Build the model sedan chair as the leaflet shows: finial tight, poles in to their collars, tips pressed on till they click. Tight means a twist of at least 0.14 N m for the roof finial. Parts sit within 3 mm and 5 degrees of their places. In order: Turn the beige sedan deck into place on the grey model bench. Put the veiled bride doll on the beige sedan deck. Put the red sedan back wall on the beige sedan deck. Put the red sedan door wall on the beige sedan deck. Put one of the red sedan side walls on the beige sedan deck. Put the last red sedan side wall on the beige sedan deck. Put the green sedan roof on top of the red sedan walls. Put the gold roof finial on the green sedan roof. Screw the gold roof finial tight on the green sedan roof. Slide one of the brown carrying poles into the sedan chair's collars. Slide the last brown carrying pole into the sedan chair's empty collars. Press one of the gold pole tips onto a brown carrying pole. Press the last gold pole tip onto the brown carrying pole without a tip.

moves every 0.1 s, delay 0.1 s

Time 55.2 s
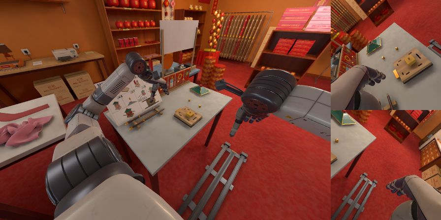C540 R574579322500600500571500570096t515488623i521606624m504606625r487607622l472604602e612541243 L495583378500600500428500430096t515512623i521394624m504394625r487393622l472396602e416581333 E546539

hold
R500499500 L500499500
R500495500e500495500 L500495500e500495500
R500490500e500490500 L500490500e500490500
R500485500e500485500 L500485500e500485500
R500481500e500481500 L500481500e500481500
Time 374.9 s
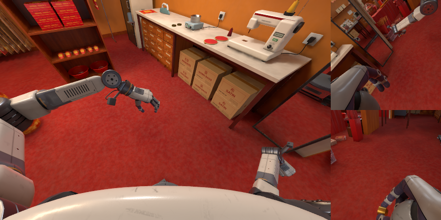C551 R686690291548582531553501415004t515532624i516559626m506545566r490542558l479541553e591632242 L482611337514599500401514499052t515487624i523420625m506420625r490460566l479461559e386566291 E500551

R500476500e500477500 L500476500e500477500
R500477500e500477500 L500477500e500477500
R500476500e500477500 L500476500e500477500
R500478500e500477500 L500477500e500477500
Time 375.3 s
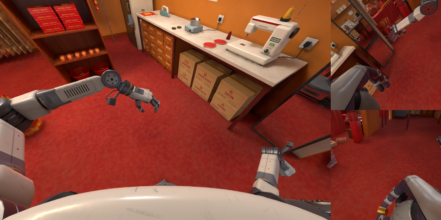C551 R686690291548582531553501415004t515532624i516559626m506545566r490542558l479541553e591632242 L482611337514599500401514499052t515487624i523420625m506420625r490460566l479461559e386566291 E500551

R500478500e500477500 L500477500e500477500
R500479500e500477501 L500478500e500477500
R500476500e500477500 L500477500e500477500
R500476500e500477500 L500477500e500477500
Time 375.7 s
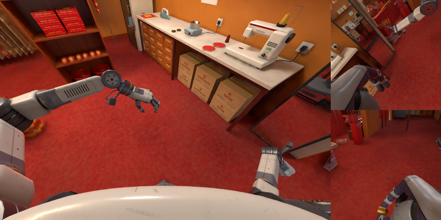C551 R686691291548582531553501415004t515532624i516559626m506545566r490542558l479541553e591632242 L482611337514599500401514499052t515487624i523420625m506420625r490460566l479461559e386566291 E500551

R500476500e500477500 L500477500e500477500
R500478500e500477500 L500478500e500477500
R500478500e500477500 L500478500e500477500
R500478500e500477500 L500478500e500478500
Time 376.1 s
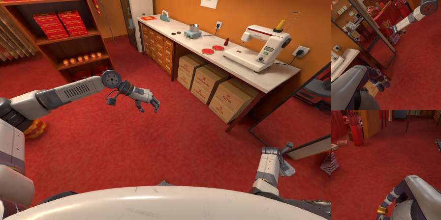C551 R686691291548582531553501415004t515532624i516559626m506545566r490542558l479541553e591632242 L482611337514599500401514499052t515487624i523420625m506420625r490460566l479461559e386566291 E500551

R500476500e500477500 L500476500e500477500
R500476500e500477500 L500476500e500477500
R500477500e500477500 L500477500e500477500
R500477500e500477500 L500477500e500477500
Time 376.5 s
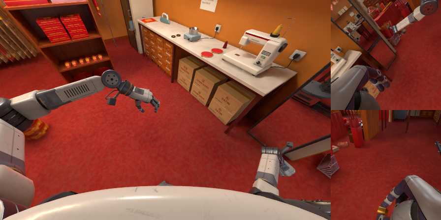C551 R686690291548582531553501415004t515532624i516559626m506545566r490542558l479541553e591632242 L482611337514599500401514499052t515487624i523420625m506420625r490460566l479461559e386566291 E500551

R500477500e500477500 L500477500e500477500
R500476500e500477500 L500476500e500476500
R500478500e500477500 L500477500e500477500
R500477500e500477500 L500477500e500477500
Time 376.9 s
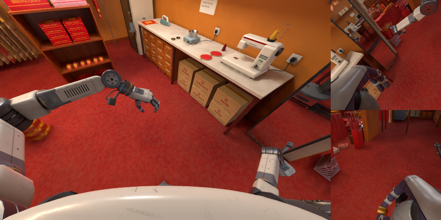C551 R686690291548582531553501415004t515532624i516559626m506545566r490542558l479541553e591632242 L482611337514599500401514499052t515487624i523420625m506420625r490460566l479461559e386566291 E500551

R500477500e500477500 L500478500e500478500
R500477500e500477500 L500477500e500477500
R500478500e500477500 L500478500e500477500
R500478500e500477500 L500477500e500477500
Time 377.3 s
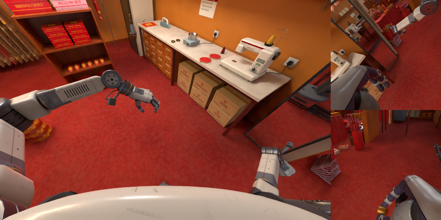C551 R685691291548582531553501415004t515532624i516559626m506545566r490542559l479541553e591631242 L482611337514599500401514499052t515487624i523420625m506420625r490460566l479461559e386565291 E500551

R501476500e500477500 L500477500e500477500
R500477500e500477500 L500477500e500478500
R500477500e500477500 L500478500e500477500
R500477500e500477500 L500477500e500477500
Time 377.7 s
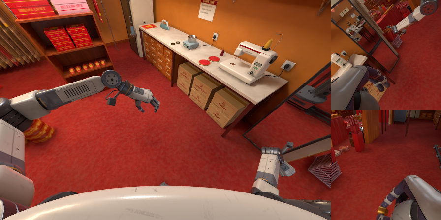C551 R686690291548582531553501415004t515532624i516559626m506545566r490542558l479541553e591632242 L482611337514599500401514499052t515487624i523420625m506420625r490460566l479461559e386566291 E500551

R500477500e500477500 L500477500e500477500
R500478500e500477501 L500478500e500477500
R500481500e501476501 L500481500e500478500
R500485500e501478502 L500484500e500480500
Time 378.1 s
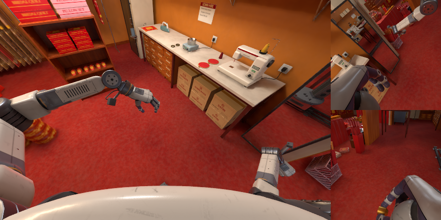C551 R686691291548582531553501415004t515532624i516559626m506545566r490542558l479541553e591632242 L482611337514599500401514499052t515487624i523420625m506420625r490460566l479461559e386566291 E500551

R500488501e501483501 L500488500e500486500
R500492501e500490501 L500492500e500492500
R500495500 Le500496500
hold
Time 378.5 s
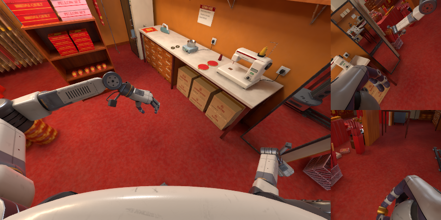C551 R686692291548582531553501415004t515532624i516559626m506545566r490542558l479541553e591631243 L482613337514599500401514499052t515487624i523420625m506420625r490460566l479461559e386566291 E500551

hold
hold
R490486504495490501500
R479472508490480503500
R471463510488474504500
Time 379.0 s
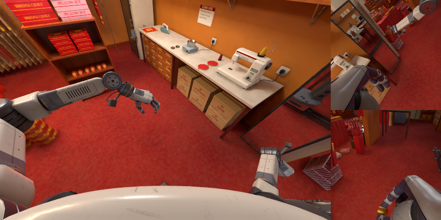C551 R685691291547583531556500417004t515532624i516559626m506545566r490542559l479541553e590631241 L482613337514599500401514499052t515487624i523420625m506420625r490460566l479461559e386566291 E500551

R470463510488473504500t502510497i501491497m500500499r500501499
R471464511488473504500t502511497i501490497m500500498r500501498l500500499e502497465
R471465512487473504500t502513496i502488496e509494468
R472464512487473504500t502514496i502487496m500500498
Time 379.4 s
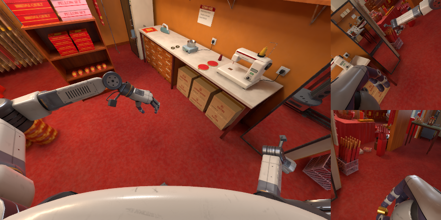C551 R673677295531590531581491442004t516533624i516559626m506545565r490543558l479541553e588632228 L482613337515599500401515499052t515487624i523420625m506420625r490460566l479461559e387566291 E500551

R472463512487473504500t502515496i503485495l500501499
R471463512488473505500t502515495r500501499
R471463512488473505500m500500499
R471464512487473505500t501515495i502484494e527484487
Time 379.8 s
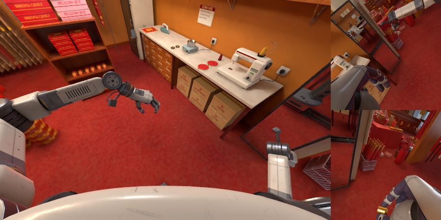C551 R661663299517596523596489476003t516534624i517559626m506545563r490543557l478542551e593628219 L482613337514599500401514499052t515487624i523420625m506420625r490460566l479461559e386566291 E500551

R471465512487472504500e530482491
R471466512488472504500e530482495
R470467511489473504500e528483498
R472470510492473504500e524483497
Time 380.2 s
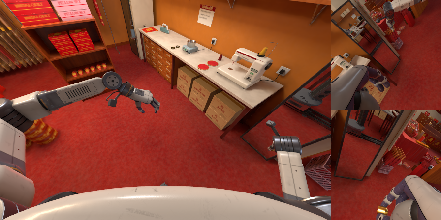C551 R649650303506599511599493514003t516534624i516559626m507545563r490543556l478542551e603622215 L482613337514599500401514499052t515487624i523420625m506420625r490460566l479461559e386566291 E500551

R473474508495472504500
R475480506500472503500
R475486503504472503500
R476490502507472503500
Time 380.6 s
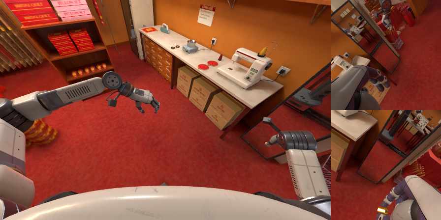C551 R637639306499600505585498553003t516534624i516559626m507545563r490543556l478542551e611615210 L482613337514599500401514499052t515487624i523420625m506420625r490460566l479461559e386566291 E500551

R476491501508471504500
R476492502508471504500
R477492502508472503500
R477493502509472503500
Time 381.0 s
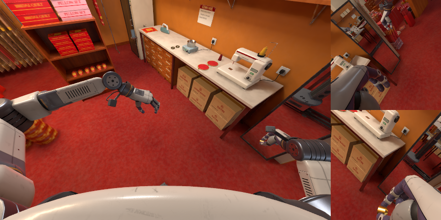C551 R627635307491599512559495581003t516534624i516559626m507545563r490543556l478542551e611610200 L482612337515599500401515499052t515487624i523420625m506420625r490460566l479461559e386566291 E500551

R477493502509472503500
R477493502508472504500
R477492502508472504500
R477492502508472504500
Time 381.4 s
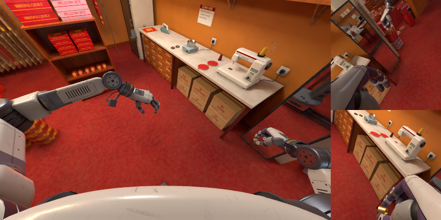C551 R619633308483597518530488595003t516534624i516559626m507545563r490543556l478542551e614605196 L482613337515599500401515499052t515487624i523420625m506420625r490460566l479461559e386566291 E500551

R477492503509471503500
R477493503508471503500
R477493503508471504500
R477493503508472504500
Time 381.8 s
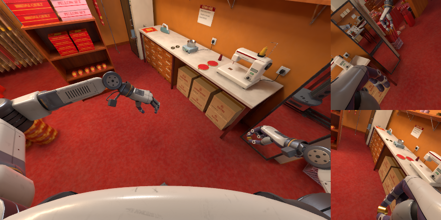C551 R609630309472594519493478597003t516534624i516559626m507545563r490543556l478542551e619599195 L482612337514599500401514499052t515487624i523420625m506420625r490460566l479461559e386566291 E500551

R477492503508472504500
R476492503508471503500t501512496i502486495
R477492503508471503500t501510497i502487496
R479493503507475503500t501512496i502486495
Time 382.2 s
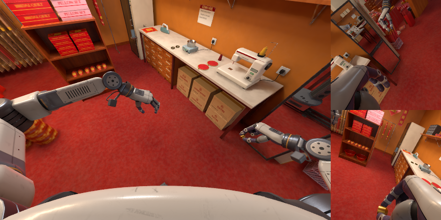C551 R600627310461591516460468585003t516534624i516559626m507545563r490543556l478542551e622600202 L482612337514599500401514499052t515487624i523420625m506420625r490460566l479461559e386566291 E500551

R483495502506479503500t501511497i501488496
R487496502504485502500t500507498i500492497
R492497501503489501500m500500501r500499500l501499501
R496498500r500499501
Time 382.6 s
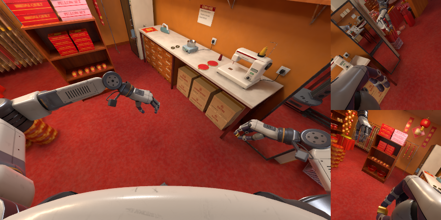C551 R592624310453588510437459566004t516533624i516559626m507545563r490543556l478542551e625601212 L482613337514599500401514499052t515487624i523420625m506420625r490460566l479461559e386566291 E500551

R498500500i501492498m500500502
hold
R500500500
hold
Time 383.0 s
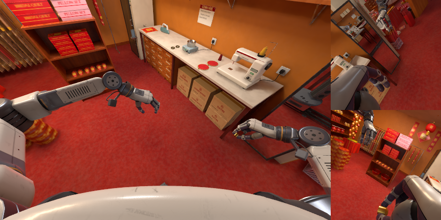C551 R591624310453588510435458564004t516533624i516559626m507545564r490542557l479541552e626602213 L482612337514599500401514499052t515487624i523420625m506420625r490460566l479461559e386566291 E500551

B500500501
B499499505
B497498510
B495497516
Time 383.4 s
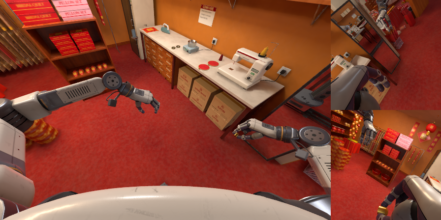C551 R591624310453588510435458564004t516533624i516559626m507545565r490542557l479541552e625602212 L482613337514599500401514499052t515487624i523420625m506420625r490460566l479461559e387566291 E500551

B494497521
B493496527
B491495531
B489494536
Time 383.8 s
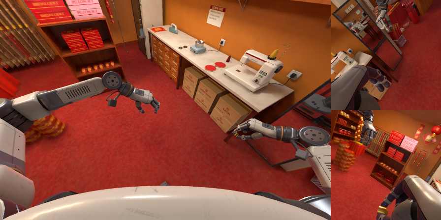C551 R591624310453588510435458564004t516533624i516559626m507545565r490542557l479541552e625602212 L482612337514599500401514499052t515487624i523420625m506420625r490460566l479461559e387566293 E500551

B486493542
B484492547
B481491552
B479491555
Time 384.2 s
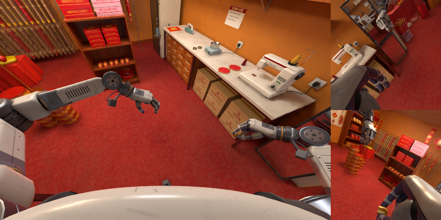C551 R591624310453588510435458564004t516533624i516559626m507545565r490542557l479541552e626601212 L482613337514599500401514499052t515487624i523420625m506420625r490460566l479461559e386566291 E500551

B475492560
B472492564
B469491568
B466492571
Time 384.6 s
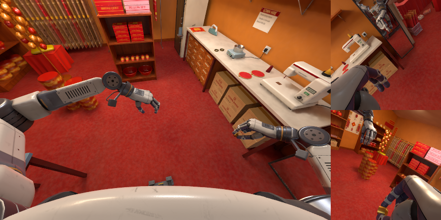C552 R592624310453588509435458564004t516533624i516559626m507545565r490542557l479541552e625601211 L482613337515599500401515499052t515487624i523420625m506420625r490460566l479461559e388566295 E500551

B462495574
B459496577
B456497580
B453500583
